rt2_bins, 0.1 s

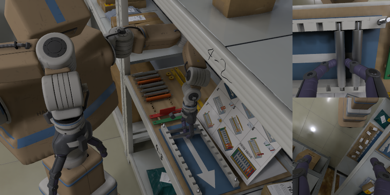R 368 -179 453, 0 0 -100, 0 100 0, 126, tips 0 -74 146, 0 74 147. L 269 424 44, 0 0 -100, -87 49 0, 14, tips 0 14 146, 0 -16 146. Base. Camera 783 -410 1046, -52 57 -64, 74 67 0

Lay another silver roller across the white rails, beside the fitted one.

0 128 128 128 128 128 128 0 128 128 128 128 128 128 128 128 128 128 128 128 224 128 130 127 128 125 128 128 128 128
